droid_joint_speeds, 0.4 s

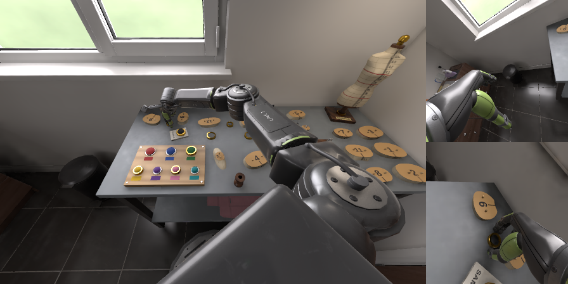R joints 83 24 -98 57 -118 50 -129, 690 -181 15, 0 0 -100, 100 -7 0, 43, tips 15 18 124, 24 75 125, 6 76 125, -10 40 66, -21 39 59. L joints 114 76 -70 99 88 -98 22, 424 418 361, 0 0 -100, -100 0 0, 96, tips 15 12 123, 21 -106 124, 4 -106 125, -13 -107 122, -28 -104 102. Torso joints 317. Base. Head -35 49. Camera 86 -43 522, 53 -38 -76, -57 -82 0

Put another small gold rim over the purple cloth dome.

[0.00, 0.00, 0.00, 0.00, 0.00, 0.00, 0.00, 0.64, 0.000, 0.012, 0.000, 0.001, -0.015, -0.001, 0.000, -0.012, 0.000, 0.000, 0.000, 0.000, 0.000, 0.000, 0.000, 0.00, 0.00, 0.00, 0.00, 0.00, 0.00, 0.00, 0.00, 0.000, 0.000, 0.000, 0.000, 0.000, 0.000, 0.000, 0.000, 0.000, 0.000, 0.000, 0.000, 0.000, 0.000, 0.000, 0.000, 0.000, 0.000, 0.000, 0.00, 0.00]
